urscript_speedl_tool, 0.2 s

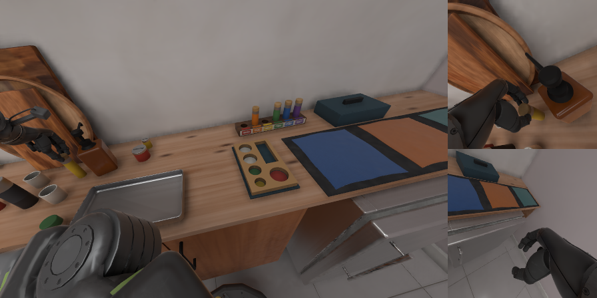R 522 194 -10, 0 100 0, 74 0 67, 42, tips 15 18 124, 23 75 126, 7 75 125, -10 40 66, -22 39 60. L -594 306 379, 0 100 0, 49 0 -87, 22, tips 15 -26 124, 24 -62 126, 6 -65 125, -10 -40 58, -21 -40 53. Base. Head 43 36. Camera 416, -6 65 75, 100 9 0

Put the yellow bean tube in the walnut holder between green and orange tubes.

speedl(in_tool([0.000, 0.000, 0.000, 0.00, 0.00, 0.00]), a=5) # right
rq_move(144) # right
set_thumb([0.000, 0.000, 0.000]) # right
set_index([0.000, 0.000, 0.000]) # right
set_middle([0.000, 0.000, 0.000]) # right
set_ring([0.000, 0.000, 0.000]) # right
set_little([0.000, 0.000, 0.000]) # right
speedl(in_tool([-0.001, 0.000, -0.042, 0.00, 0.00, 0.00]), a=5) # left
rq_move(236) # left
set_thumb([0.000, 0.000, 0.000]) # left
set_index([0.000, 0.000, 0.000]) # left
set_middle([0.000, 0.000, 0.000]) # left
set_ring([0.001, -0.003, -0.008]) # left
set_little([-0.002, -0.005, -0.004]) # left
set_base([0.000, 0.000, 0.00])
set_head([0.00, 0.00])
